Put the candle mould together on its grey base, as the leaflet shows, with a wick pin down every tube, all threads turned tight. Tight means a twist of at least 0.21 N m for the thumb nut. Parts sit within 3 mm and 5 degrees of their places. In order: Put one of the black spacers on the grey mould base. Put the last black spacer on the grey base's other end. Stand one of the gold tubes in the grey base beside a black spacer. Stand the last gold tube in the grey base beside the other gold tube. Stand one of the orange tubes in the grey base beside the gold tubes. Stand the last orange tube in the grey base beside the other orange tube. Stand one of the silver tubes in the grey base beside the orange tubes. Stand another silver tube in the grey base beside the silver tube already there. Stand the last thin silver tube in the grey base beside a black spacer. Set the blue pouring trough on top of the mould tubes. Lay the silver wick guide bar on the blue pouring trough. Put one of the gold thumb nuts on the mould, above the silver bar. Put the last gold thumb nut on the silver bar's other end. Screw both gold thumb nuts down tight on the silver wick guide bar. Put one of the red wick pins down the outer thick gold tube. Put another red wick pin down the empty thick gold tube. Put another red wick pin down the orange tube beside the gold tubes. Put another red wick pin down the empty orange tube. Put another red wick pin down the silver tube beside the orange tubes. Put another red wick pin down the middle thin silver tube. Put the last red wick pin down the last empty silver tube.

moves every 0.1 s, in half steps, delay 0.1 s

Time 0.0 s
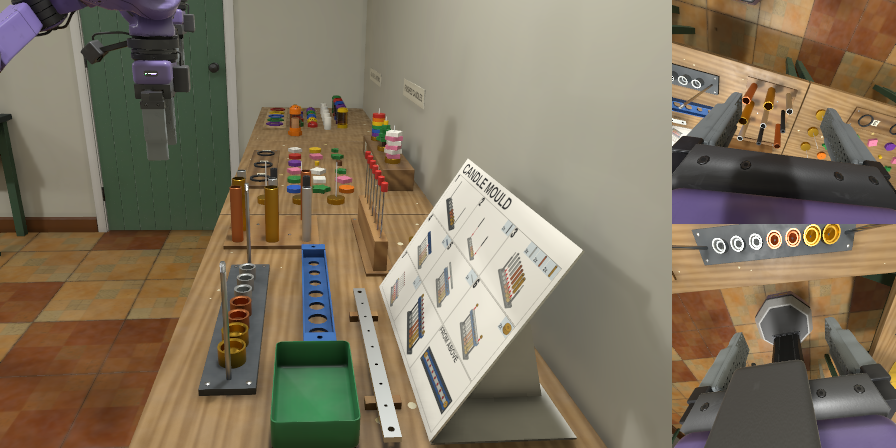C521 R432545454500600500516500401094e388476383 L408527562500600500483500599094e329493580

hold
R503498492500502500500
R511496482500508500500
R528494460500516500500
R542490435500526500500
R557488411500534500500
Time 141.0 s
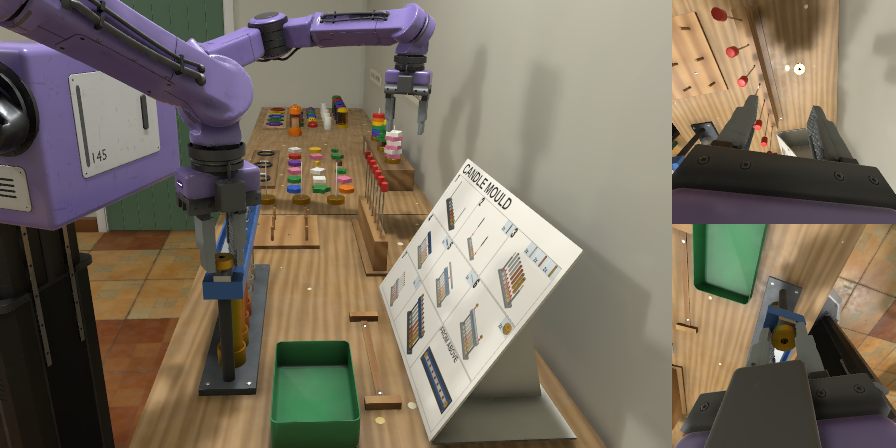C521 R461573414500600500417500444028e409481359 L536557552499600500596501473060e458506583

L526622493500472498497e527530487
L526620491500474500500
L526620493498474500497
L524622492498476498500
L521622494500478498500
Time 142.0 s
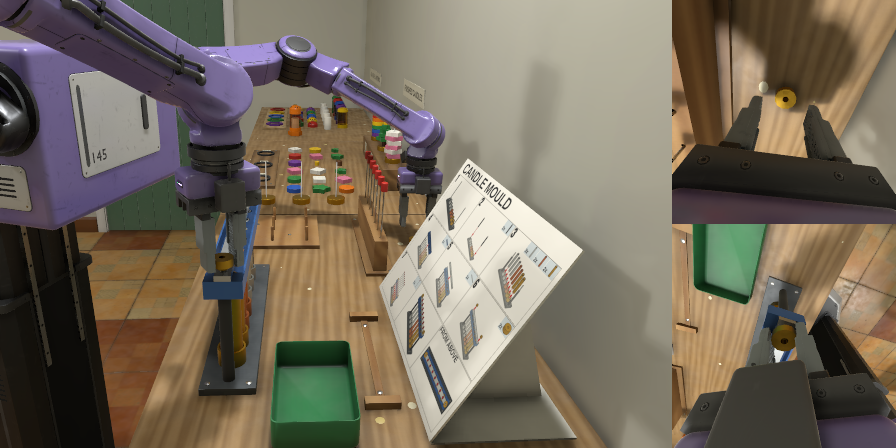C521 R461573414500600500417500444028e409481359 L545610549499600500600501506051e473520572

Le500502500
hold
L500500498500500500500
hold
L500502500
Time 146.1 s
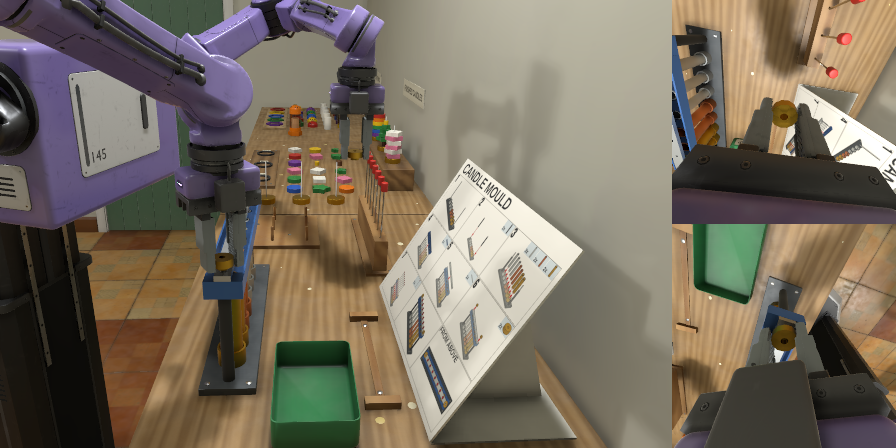C521 R461573414500600500417500444028e409481359 L505557500500600500600500507029e463493572

hold
hold
hold
R500500500
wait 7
R500500500500500500516
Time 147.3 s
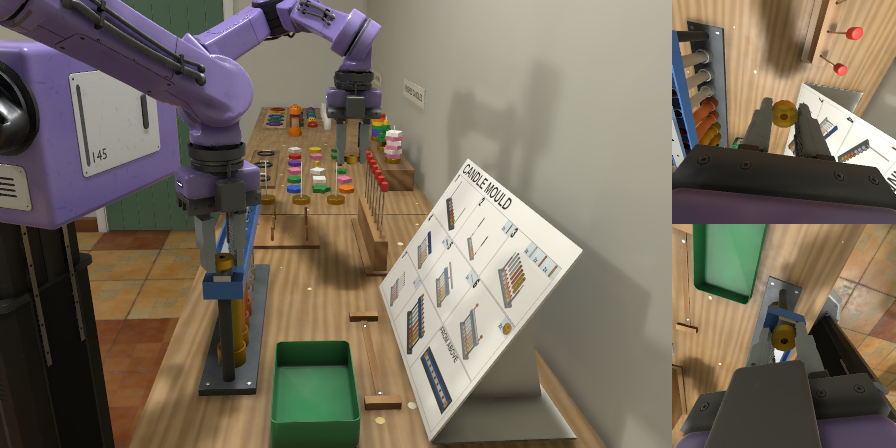C521 R461573414500600500417500444028e409481359 L504558499500600500600500507029e463493571

hold
hold
hold
R500498500
R500488500
R502474500
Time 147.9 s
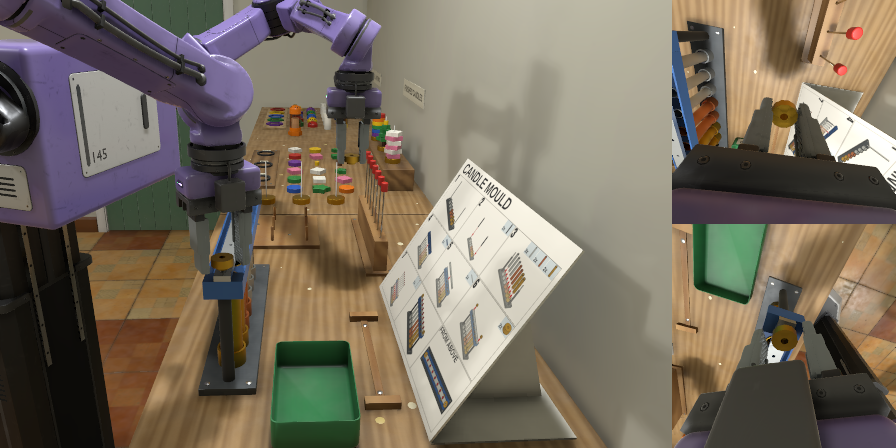C521 R461573414500600500417500444044e409481359 L504558499500600500600500507029e463493571

R512450502
R526432501
R559428501
R585440501
R608458501 L502500500
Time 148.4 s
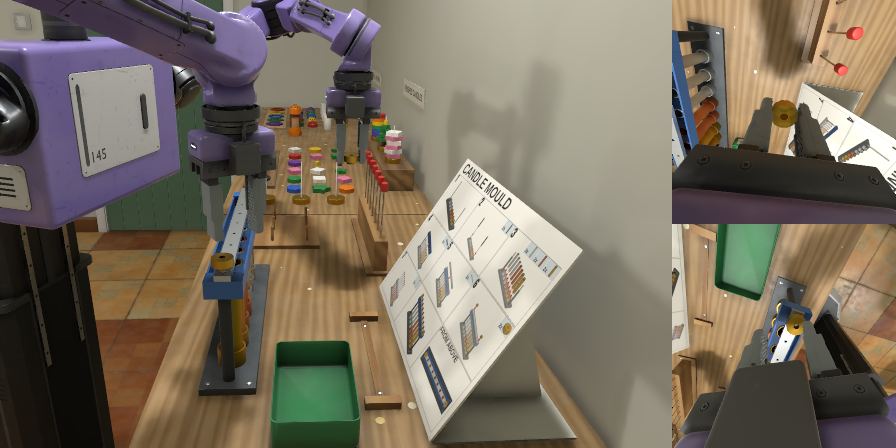C521 R468560414500600500417500444044e407479361 L504558499500600500600500507029e463493571

R616472501
R610490500
R593506501
R561518501
R533524500
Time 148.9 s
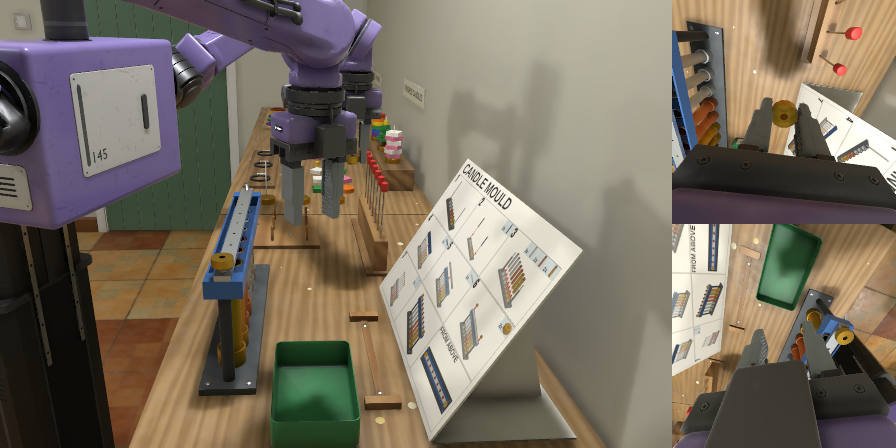C521 R492556414499600500417499444044e422480370 L505559499500600500600500507029e463493571

hold
R502508498
hold
hold
hold
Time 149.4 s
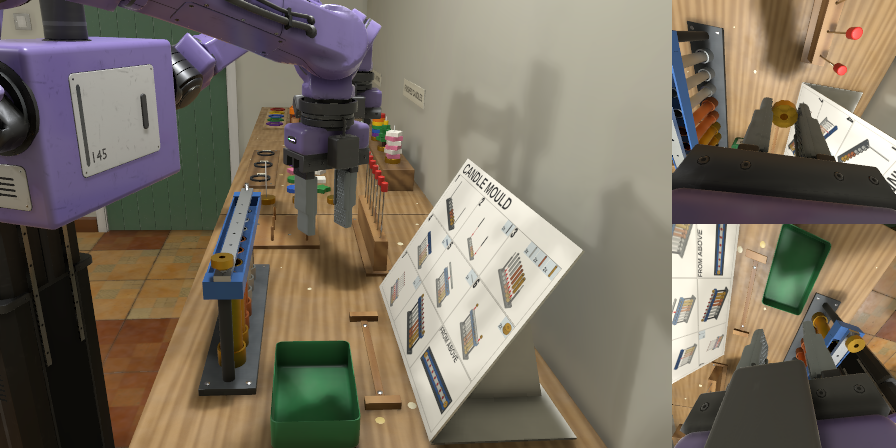C521 R494559414500600500417500444044e425482372 L505558499500600500600500507029e463493571

B499500500
B490500499
B474500497
B459500495
B450500494
B448500494
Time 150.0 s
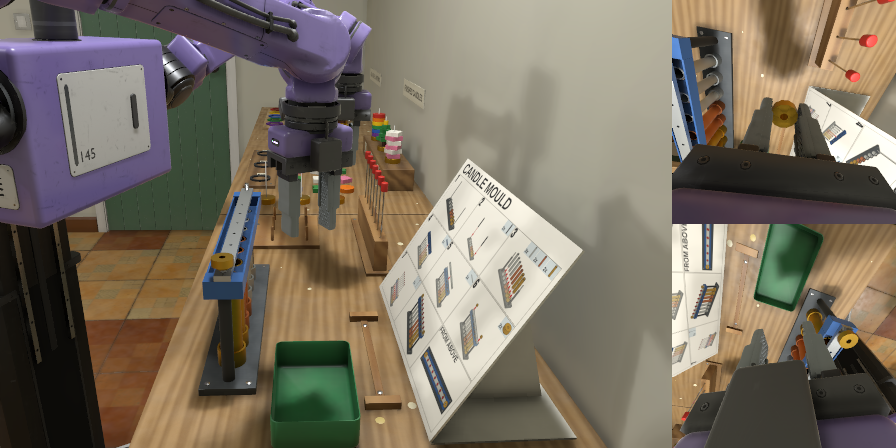C521 R486560415499600500417499445044e415482374 L497559500499600500600501506029e455493573

B453500494
B465500495
B481500497
hold
hold
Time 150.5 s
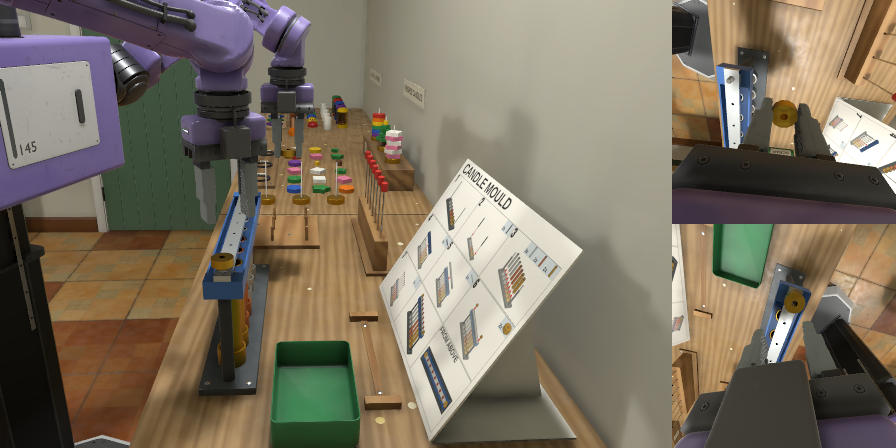C521 R462558420500600500416500446044e393482379 L474558505501600500600499504029e436493578

hold
hold
hold
L492498501500488500500
L492500501500474500500
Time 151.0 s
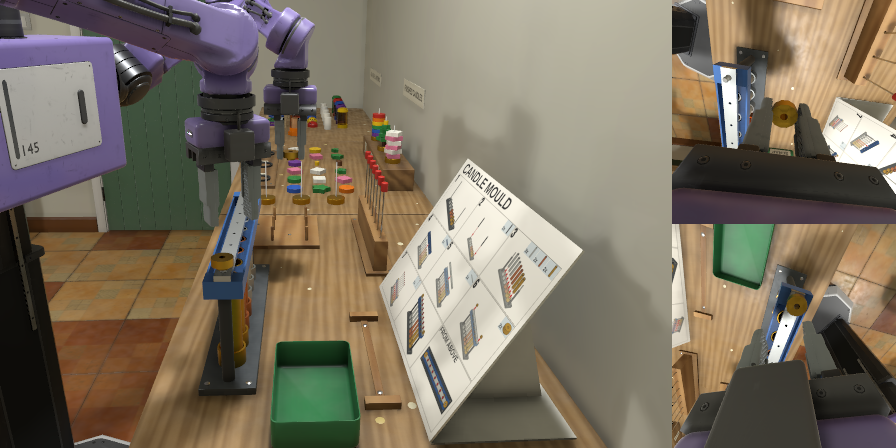C521 R463559419500600500416500446044e393482379 L475558504500600500600500504029e436493578

L484500499500450500500
L476500500500428500500
L465498500500408500500e480472498
L462498499500398500500e476470498
L462500499500394500500e472466495
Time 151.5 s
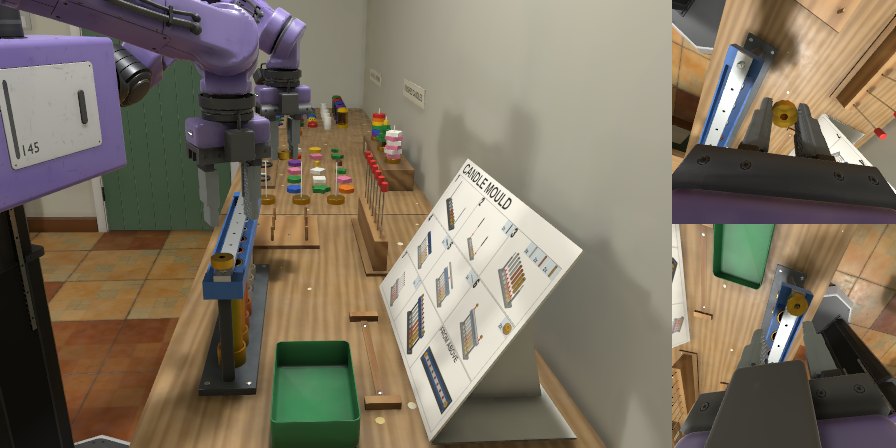C521 R463559419500600500416500446044e393482379 L471559504500600500589500546029e433488578

L462500499500392502500e469460492
R500500498 L464500499500392502500e468456488
L462502499500392502500e468458488
L461504501500392500500e478480500
L461508501500392500500e494506513
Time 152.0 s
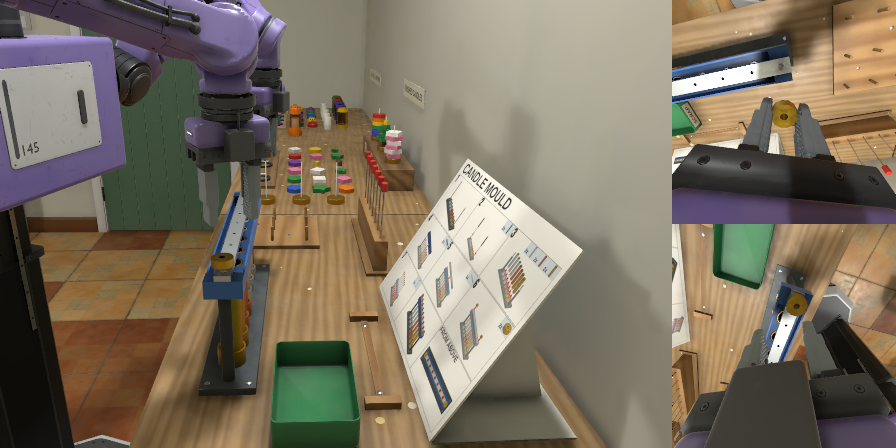C521 R463559419500600500416500446044e393482379 L462559504500600500522500597029e426479576

L465516502500398500500e503520519
L469526501500408500500e508520514
L478532500500436500500e508512503
L488532498500464500500
L494522499
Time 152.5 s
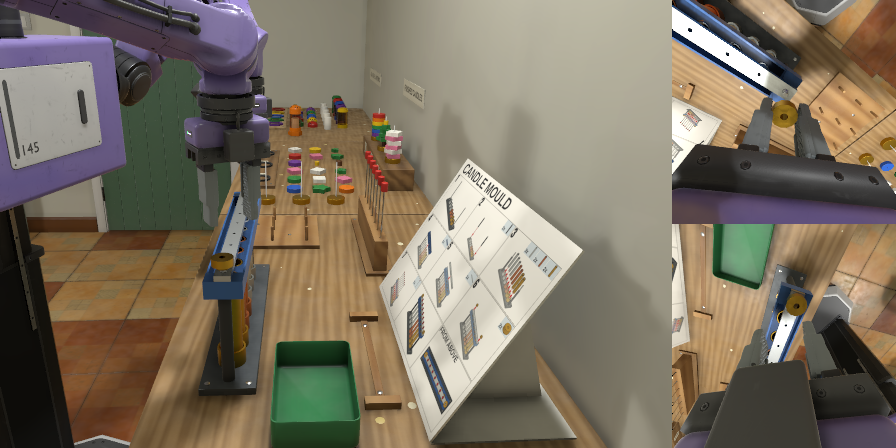C521 R463559419500600500416500446044e393482379 L455563504500600500450500586029e425481578

hold
hold
hold
L500500500
L500502500
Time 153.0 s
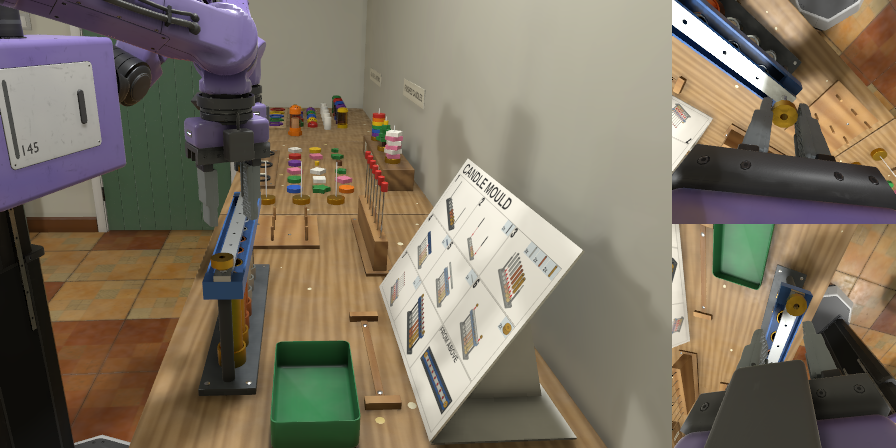C521 R463559419500600500416500446044e393482379 L454566504500600500445500583029e426481578

L500506500
L500510500
L500512500
L502512500
L500512500
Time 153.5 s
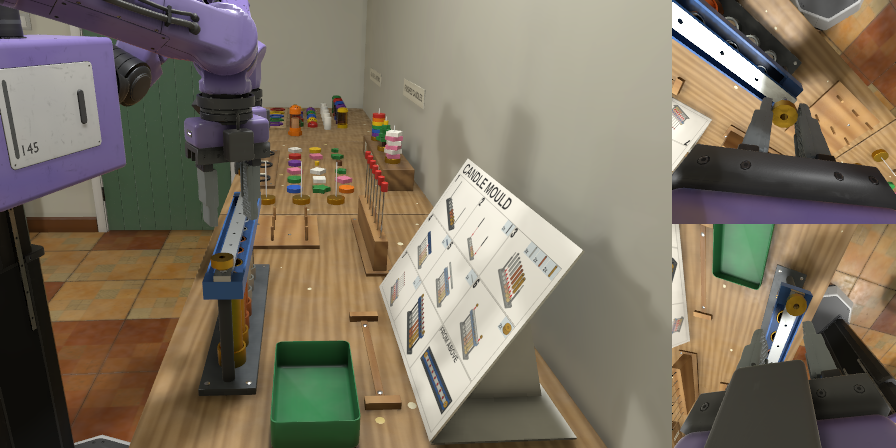C521 R463559419500600500416500446044e393482379 L454568504500600500445500583029e427482577

L500512500
L500512500
L500512500
L500514500
L500514500
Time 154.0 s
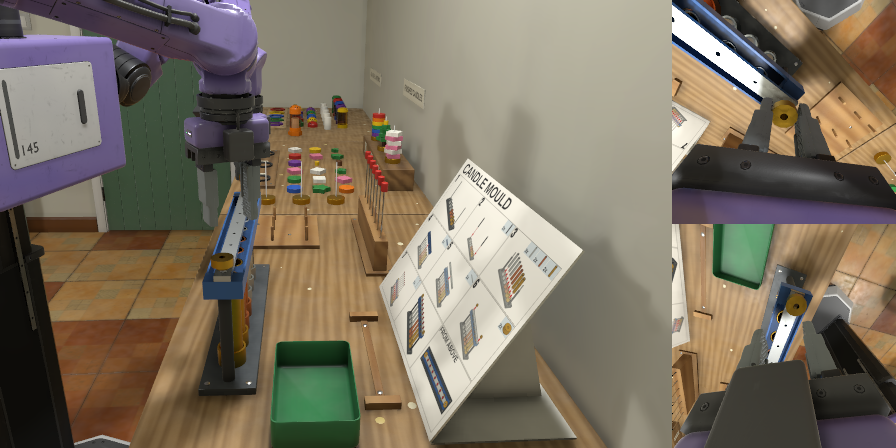C521 R463559419500600500416500446044e393482379 L454571504500600500445500583029e428482577

L500512500
L500510500e506508501
L500508500
L500506500
hold
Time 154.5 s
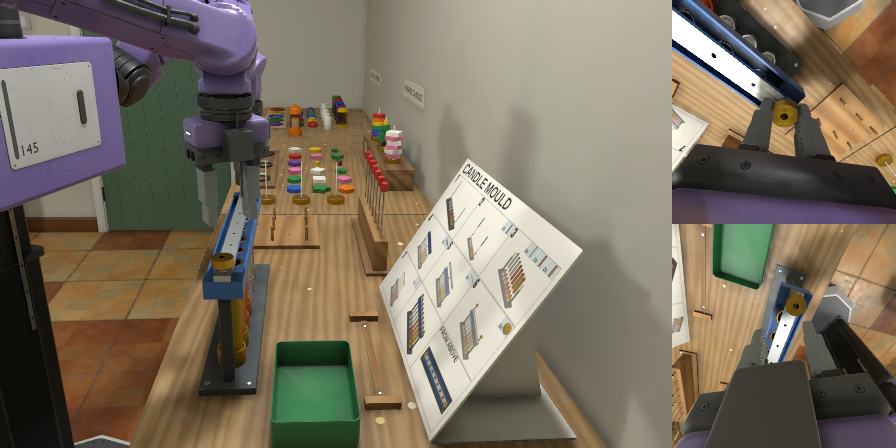C521 R463559419500600500416500446044e393482379 L454573504500600500445500583028e429483576

hold
R498502491
R493506482500498500506
R489518472500496500500
R487530469500496500500
R490534476
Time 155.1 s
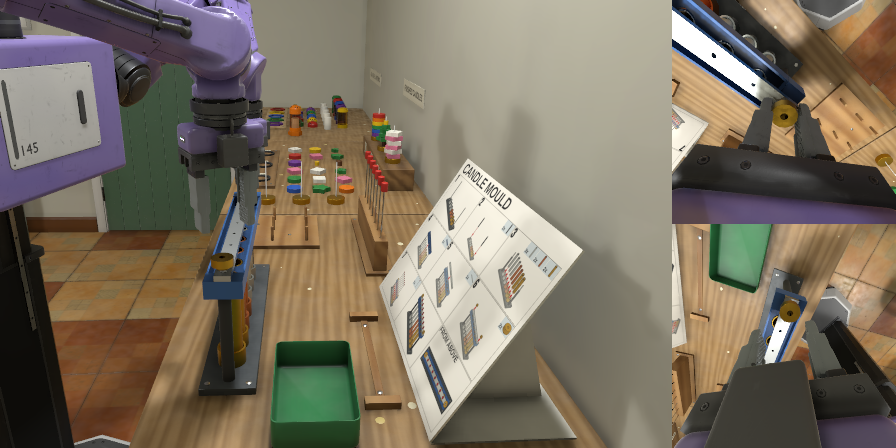C521 R461561416500600500416500445050e391482377 L454573504500600500445500583028e429483576

R496530489
R498518498
hold
hold
hold
R504514499
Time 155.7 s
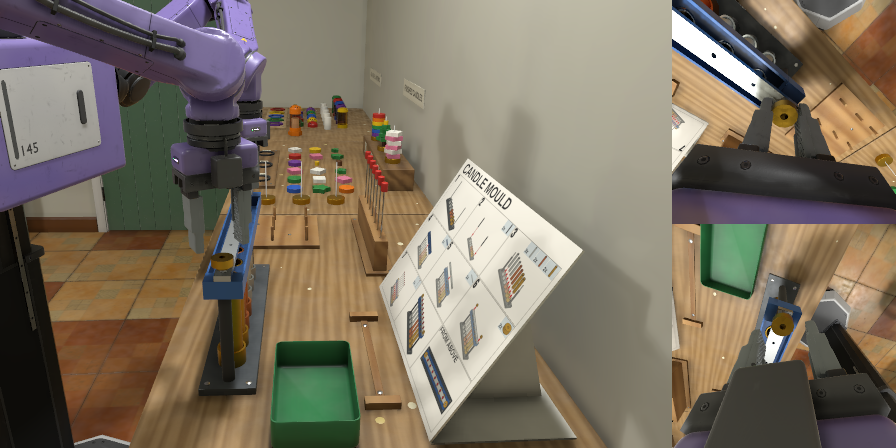C521 R460566414500600500417500445050e391484375 L454573504500600500445500583028e429483576

R506528499500500500490
R504540499
R502538498
R502526498
hold
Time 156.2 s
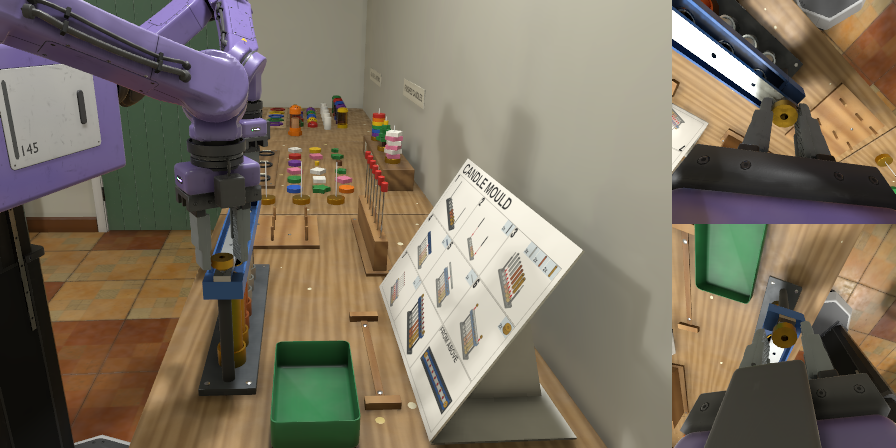C521 R461572413500600500417500445040e393487374 L454573504500600500445500583028e429483576

hold
hold
R500500500500500500478
hold
hold
hold
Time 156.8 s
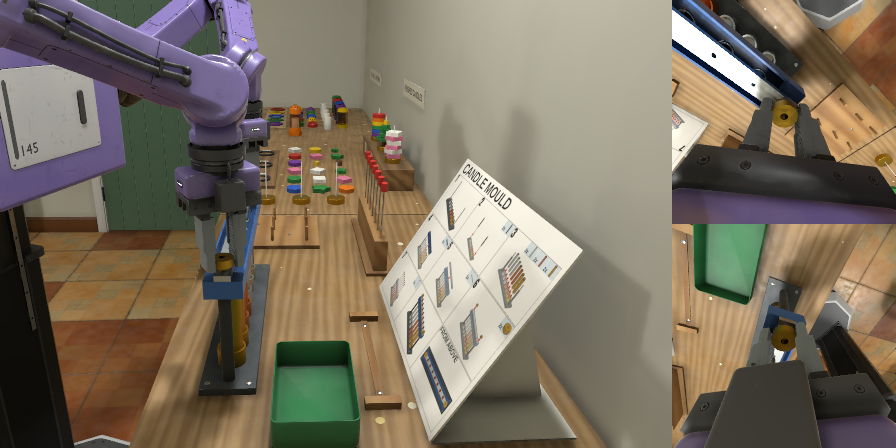C521 R461573413500600500417500445028e393487374 L454573504500600500445500583028e429483576

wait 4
R502502500
hold
hold
R504502501500536500500 L500506500500542502500
R504502501500570500500 L500506500500586502500e514536521
R504502501500594500500 L500506500500616500500
R504502501500600500500e500488510 L500506500500622500500e518548526
R504502501500602500500 L500506502500622502500
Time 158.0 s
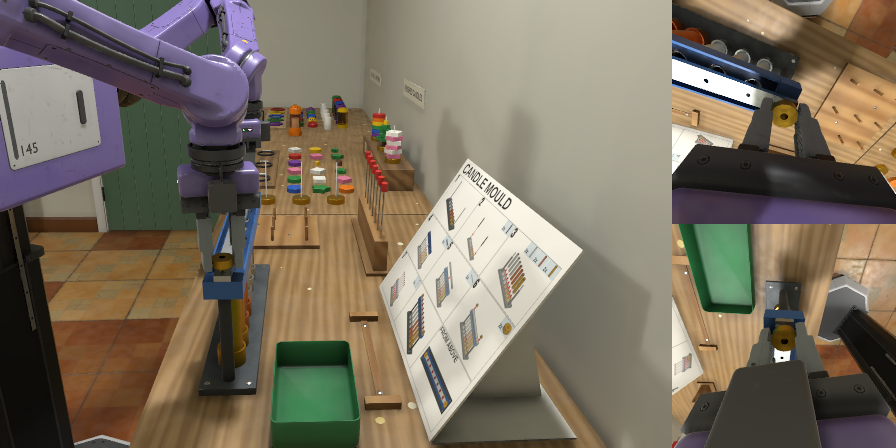C521 R461573413500600500403500476028e393487375 L454573504500600500484500599028e431488579

R504502501500602500500 L500506502500622502500
R504502501500600500500 L500506502500624500500e510536514
R504502501498600500500 L500506502500624500500e512540512
R504502501498602500500 L500506502502624500500
R504502501500602500500 L502506502502624500500
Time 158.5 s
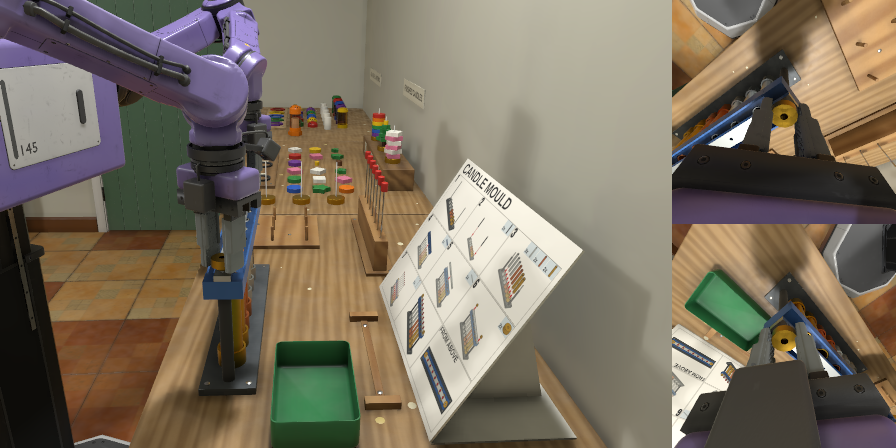C521 R461573413500600500415500553028e393485377 L454573504501600499573500569028e434497583

R504502501500602500500 L502506502502624500500e509532508
R504502501500600500500e501488516 L502506502500624500500
R504502501500600500500 L501506504500622500500
R504502501498602500500 L501506504500622500500
R504502501498602500500 L502506502502624500500
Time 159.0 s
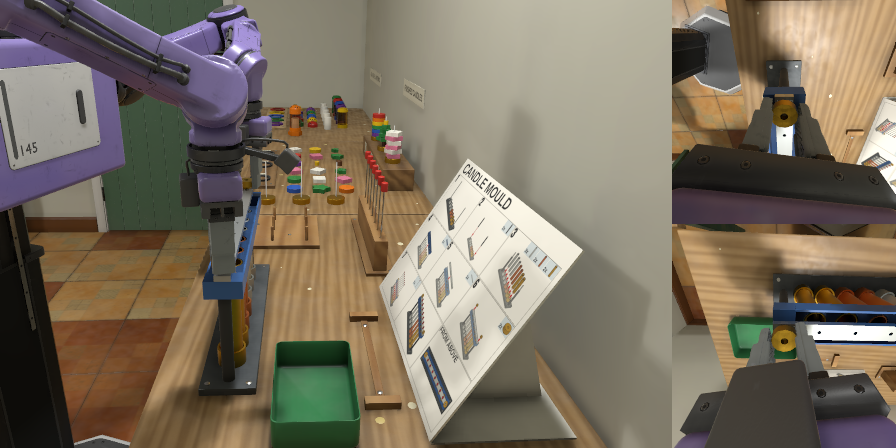C521 R461573413500600500479500598028e393482380 L454573504500600499598500478028e435503585

R504502501500602500500 L502506502500624500500e505524505
R504502501500602500500 L504506503500624500500
R504502501500602500500 L504506503500624500500
R504502501500600500500e502484523 L504506503500624500500
R504502501500600502500 L504506501500622500500
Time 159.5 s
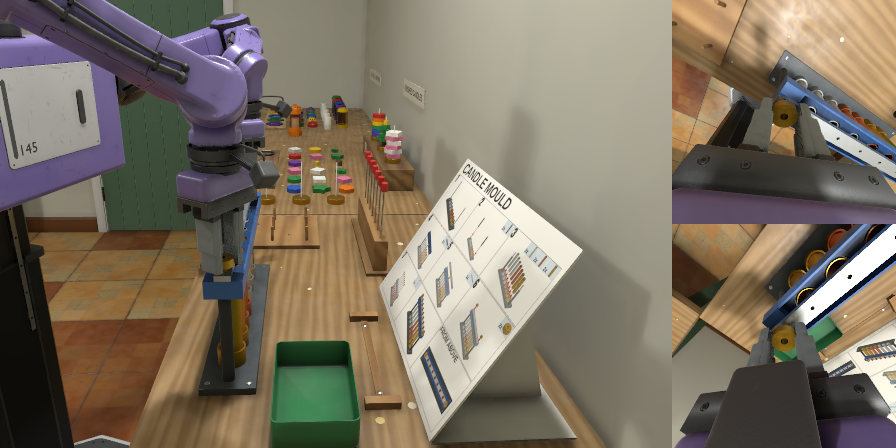C521 R461573413500600500557499582028e393480382 L454573504500600500536500407028e436508586

R504502501500600502500 L504506501500622500500e506526501
R504502501500600500500 L504506501500624500500
R504502501500600502500 L504506501500624500500
R504502501500600502500 L504506501500624500500
R504502501500600502500e502484533 L504508501500622500500
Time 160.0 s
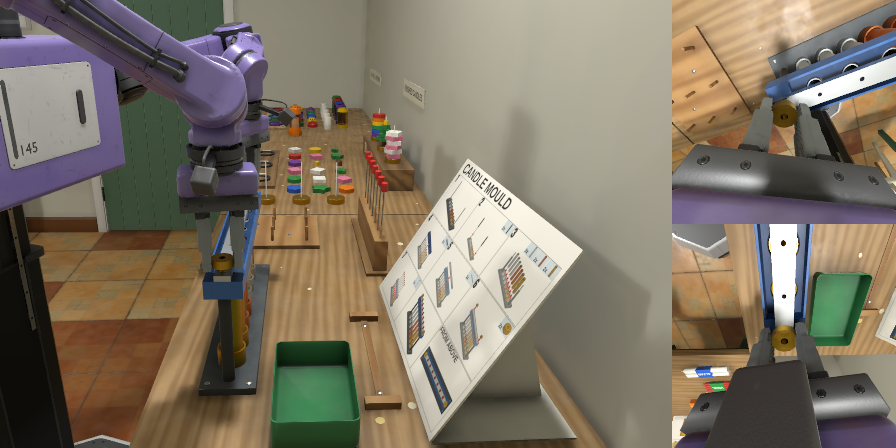C521 R461573413500600500599500516028e393476388 L454573504500600500443500418028e437512586

R504502501500600502500 L502508498500622500500
R504502501500600502500 L502508498498624500500
R504502501500596502500 L502506498498618500500
R504502501500574500500 L502506498500592500500e501518504
R504502501500548500500 L502506498500562500500
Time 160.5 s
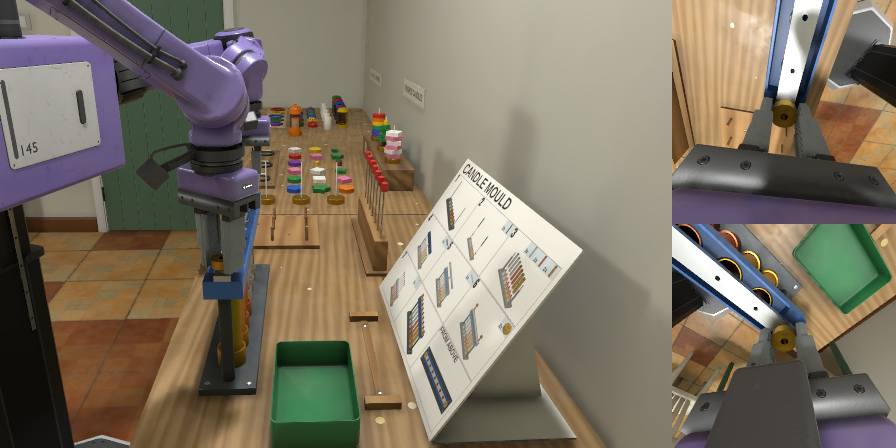C521 R461573413500600500580500441028e393473394 L454573504500600500400500500028e437515587

R504502501500532500500 L502506498500542500500
R504502501500526500500 L500506498500534500500e504532503
R504502501500526500500 L500506498500532500500e508566499
R504502501500526500500e501498504 L500506498500532502500e509594496
R504502501500526500500e504496513 L500506498500534502500e506604491
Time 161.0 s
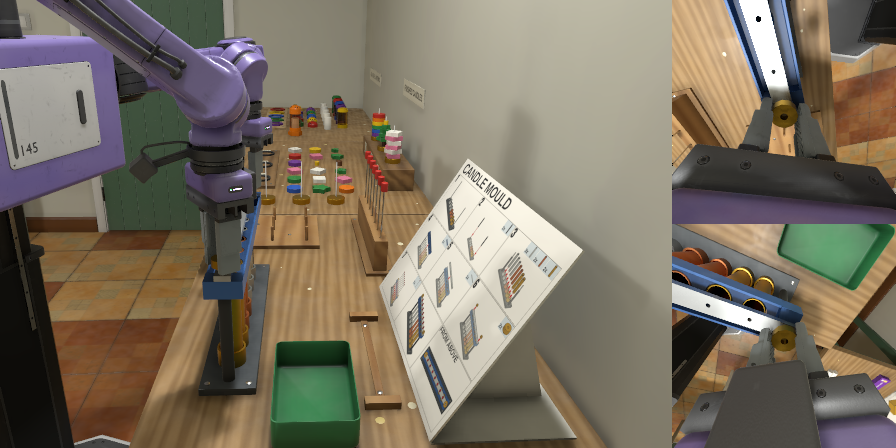C521 R461573413500600500558500419028e393471397 L454573504501600500407500538028e438521587

R504502501500520500500 L500506500498528502500e500586488
hold
R504502501500504500500
L500506500500502500500
hold
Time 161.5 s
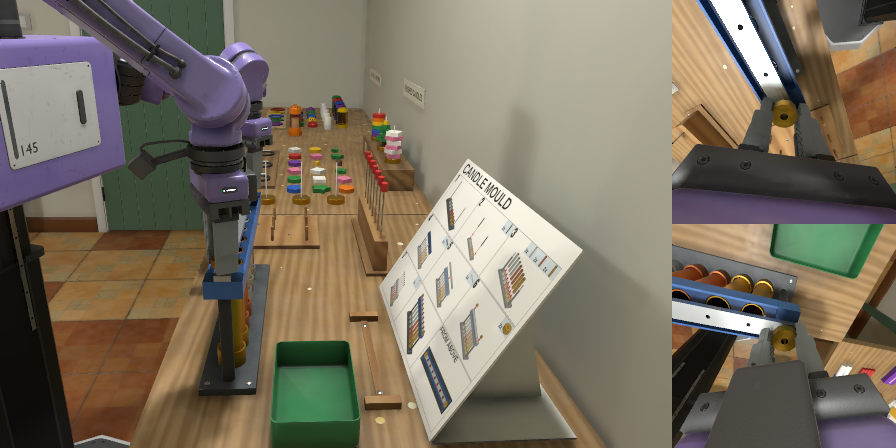C521 R461573413500600500546500411028e393471399 L454573504500600500415500553028e439536585

hold
R502500500500500500500 L502500500
hold
hold
hold
R502500500500500500500
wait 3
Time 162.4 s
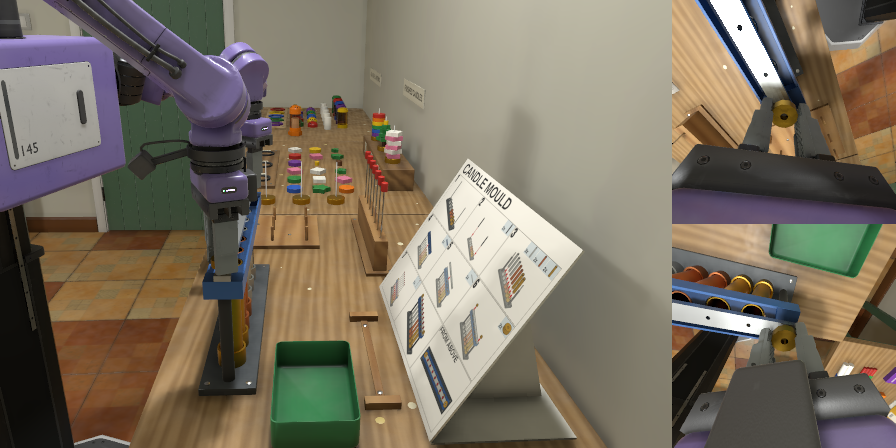C521 R461573413500600500545500411028e393471399 L454573504500600500415500553028e439536585

R502500500500498500510 L500500500500500500510
R502500500500498500509 L502500500500500500509
hold
L500500500
R498500500500492500500 L498500500500492500500
R498500500500456500500 L498504500500454500500
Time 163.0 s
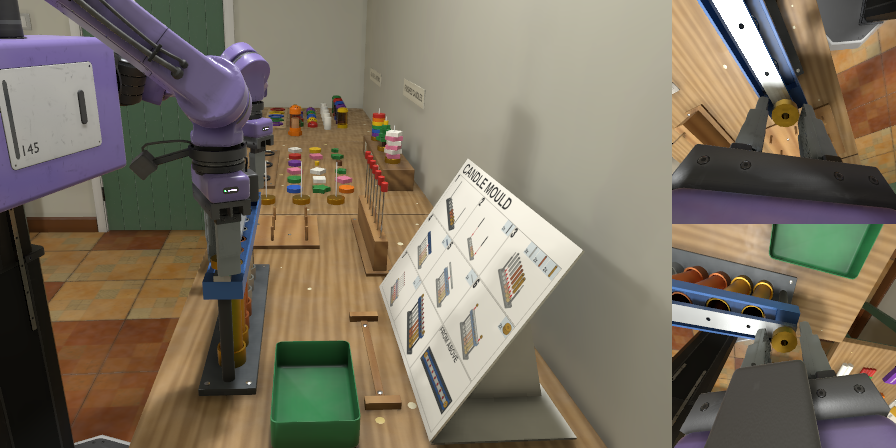C521 R461573413500600500546500411037e393471399 L455573505500600500415500553037e439536585

R500502500500418500500 L500506498500412500500
R502502498500392500500 L500504498500384500500e499486506
R502502498500384500500 L500502498500374500500
R500500500500384500500 L500500500500372500500
R500500502500384500500 L500498500500372500500
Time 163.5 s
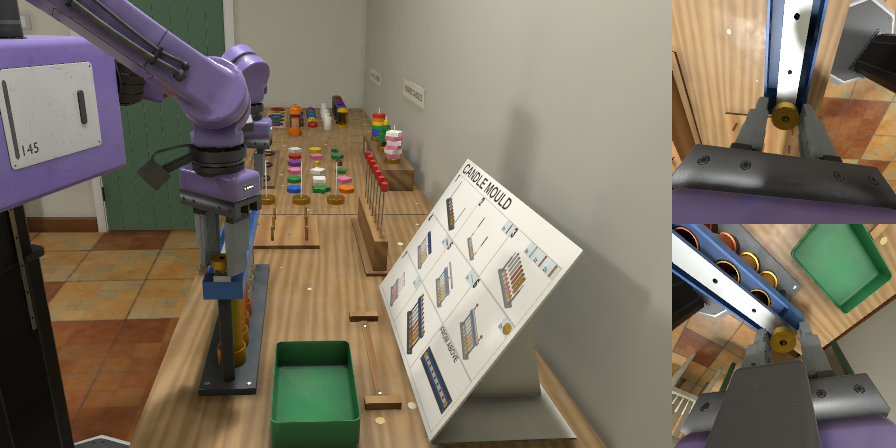C521 R461574413500600500589500454037e393473393 L455574504500600500400500490037e439533586

R500500500500384500500e501516474 L500498500500372500500e499484504
R500500500500384500500 L500500500500372500500
R500500500500384500500 L500500500500372500500
R500500500500384500500 L500500500500372500500e500484500
R500500500500384500500 L498498500500372500500
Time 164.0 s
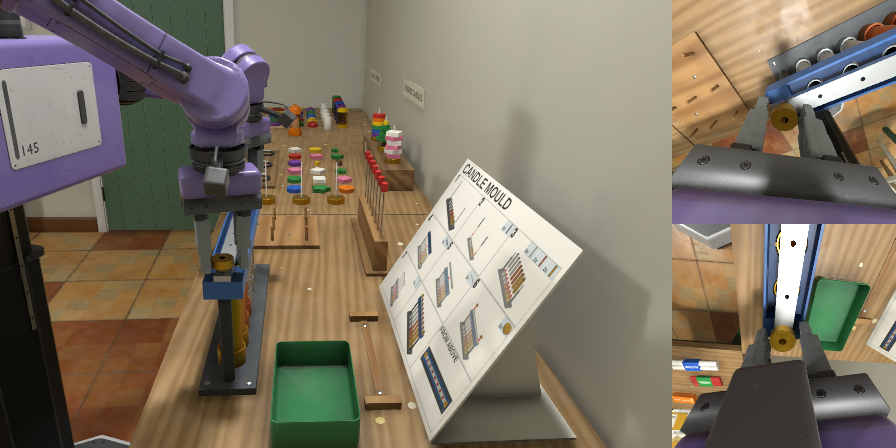C521 R461574413500600500590500543037e393478386 L455574504500600500457500410037e439528586

R500498500500384500500e499514482 L498500500500372500500
R500500500500384500500 L500498500500372500500
R500500500500384500500 L500500500500372500500e500490500
R500500500502384500500 L500498500500372500500
R500500500502384500500 L500500500500372500500
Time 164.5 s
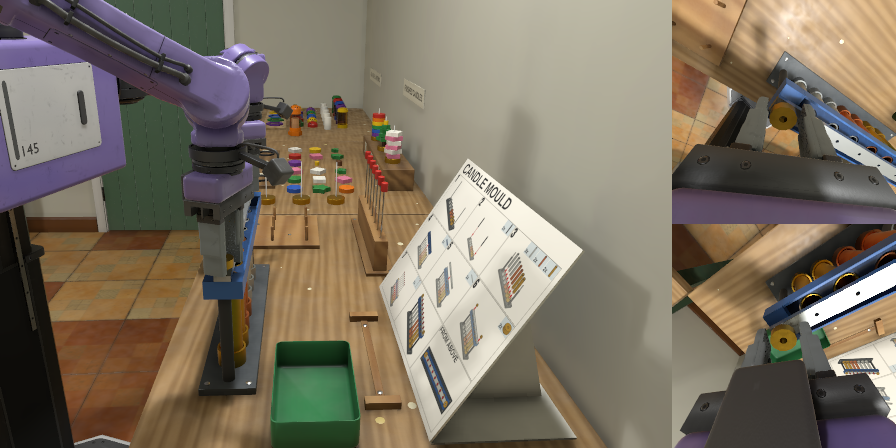C521 R461574413500600500519500598037e393481381 L454574504500600500555500417037e438525587

R500500498500384500500 L500498500500372500500
R500498500500384500500e499508492 L500498500500372502500e500488500
R498500500500384500500 L500498500500372502500
R500498502500382500500 L500500500500372500500
R500500500500382500500 L500500500500372500500e498486502
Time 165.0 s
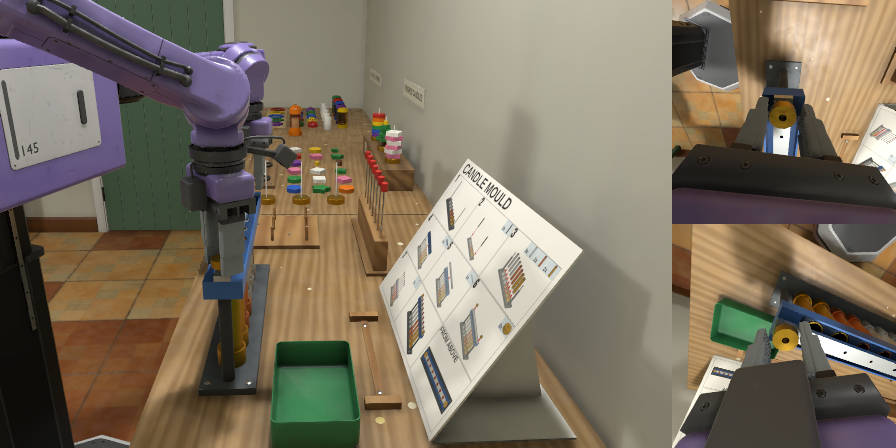C521 R461573413500600500432500574037e393484378 L455574504500600500600500504037e438522587

R500500500500384500500 L498500500500372500500
R498500500502384500500 L498500500500372500500
R500500500500384500500e501506494 L500498500500372500500e500486500
R500500500500384500500 L500498500500372500500
R500500500500384500500 L500498500500372502500
